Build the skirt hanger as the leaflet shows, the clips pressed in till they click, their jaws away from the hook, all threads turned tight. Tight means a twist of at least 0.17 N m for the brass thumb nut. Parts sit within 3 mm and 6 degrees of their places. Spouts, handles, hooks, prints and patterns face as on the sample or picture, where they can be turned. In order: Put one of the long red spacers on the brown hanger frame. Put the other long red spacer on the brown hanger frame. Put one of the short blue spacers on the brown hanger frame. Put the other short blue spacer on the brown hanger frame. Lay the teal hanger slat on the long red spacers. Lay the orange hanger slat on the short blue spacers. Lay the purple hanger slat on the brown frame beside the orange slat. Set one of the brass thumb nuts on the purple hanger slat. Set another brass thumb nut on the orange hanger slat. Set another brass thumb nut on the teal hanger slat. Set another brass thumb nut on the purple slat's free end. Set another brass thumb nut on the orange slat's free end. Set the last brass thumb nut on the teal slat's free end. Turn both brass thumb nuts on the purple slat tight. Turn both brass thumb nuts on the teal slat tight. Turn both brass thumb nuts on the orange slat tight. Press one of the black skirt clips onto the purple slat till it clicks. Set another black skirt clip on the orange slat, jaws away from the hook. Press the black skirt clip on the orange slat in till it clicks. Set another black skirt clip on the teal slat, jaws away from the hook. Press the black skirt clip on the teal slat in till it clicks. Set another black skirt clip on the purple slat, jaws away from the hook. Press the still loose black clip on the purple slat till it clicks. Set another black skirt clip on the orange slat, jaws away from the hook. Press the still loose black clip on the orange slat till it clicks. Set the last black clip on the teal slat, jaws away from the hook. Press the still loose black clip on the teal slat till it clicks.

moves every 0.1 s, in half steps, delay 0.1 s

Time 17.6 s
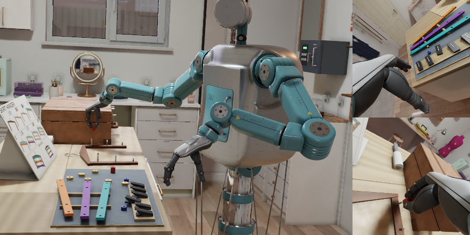C509 R406604824501600499414501551010t514533624i523556625m506559625e500561810 L512600602500600500591500540096t515512623i521394624m504394625e603562589

R495516508
R500512500
R499506498501500502500
hold
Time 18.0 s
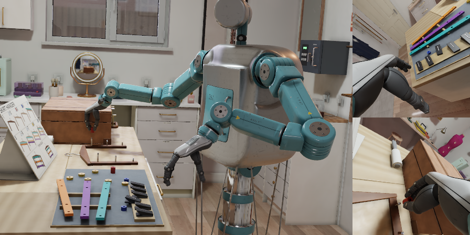C509 R405607826500600500414501551010t514533624i523556625m506559625e498561809 L512600602500600500591500540096t515512623i521394624m504394625e603562589

R500500500
hold
R500502500t501510497i500497499
R499508498
R499516498
R497520499
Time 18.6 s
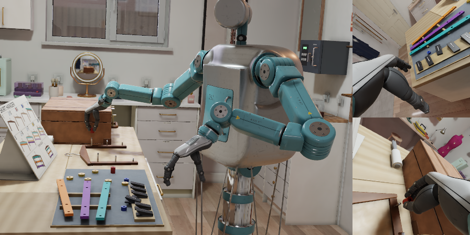C509 R405607825500600500414500551009t514533624i524556625m506559626e499561809 L512600602500600500591500540096t515512623i521394624m504394625e603562589

R497520499
R498516501
R500512500
R500510500
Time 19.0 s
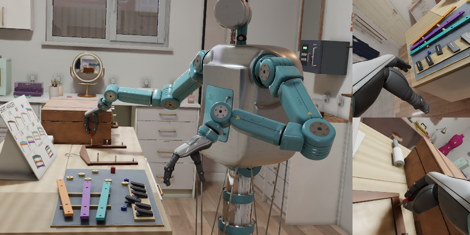C509 R404611825500600500414500551009t514533624i524556625m506559626e498563808 L512600602500600500591500540096t515512623i521394624m504394625e603562589

R500510500
R500510500
hold
R500502500
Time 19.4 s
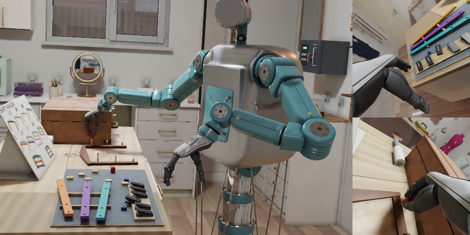C509 R404613825500600500414500551009t514533624i524556625m506559626e498563807 L512600602500600500591500540096t515512623i521394624m504394625e603562589

hold
hold
R500510500
R500520500
R500530500
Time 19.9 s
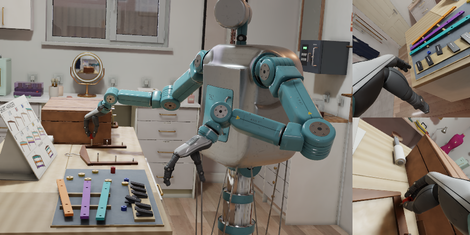C509 R404615825500600500414500551009t514533624i524556625m506559626e498563807 L512600602500600500591500540096t515512623i521394624m504394625e603562589

R500534500
R500532500
R500524500
R500514500
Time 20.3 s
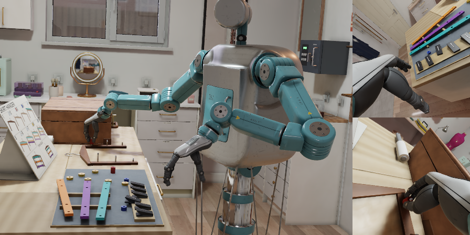C509 R404621825500600500414500551009t514533624i524556625m506559626e497565805 L512600602500600500591500540096t515512623i521394624m504394625e603562589

hold
hold
hold
Rt501505499i499498500m500497499
R500502500t499500500i500499500m500499500
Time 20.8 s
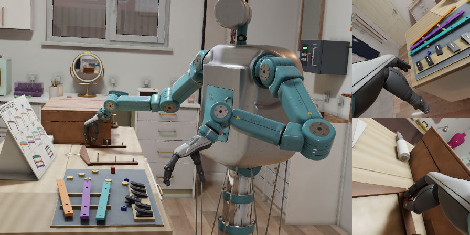C509 R404623825500600500414500551009t515533624i524556625m506559626e497566804 L512600602500600500591500540096t515512623i521394624m504394625e603562589

Rt500499500i500501500m500501500
R500498500t500499500i500502500m500502500
R500490500t500498500i500503500m500503500
R500478500t500497500i500503500m500503500
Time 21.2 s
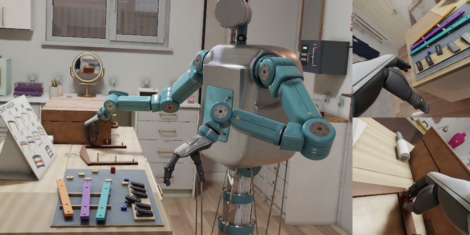C509 R404622825500600500414500551013t514531624i524558626m506561626e497566804 L512600602500600500591500540096t515512623i521394624m504394625e603562589

R500458500t500493500i500509500m500507500
R500442496t501496500
R505436485500498500500
R511442468500494500500i500503500
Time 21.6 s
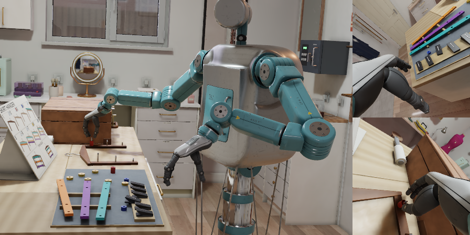C509 R404615825500600500414500551025t514526625i524565626m506567626e498564806 L512600602500600500591500540096t515512623i521394624m504394625e603562589

R520460445499490498500m500500499
R527480424499486498500
R533494406500484500500
R538498396500482500500
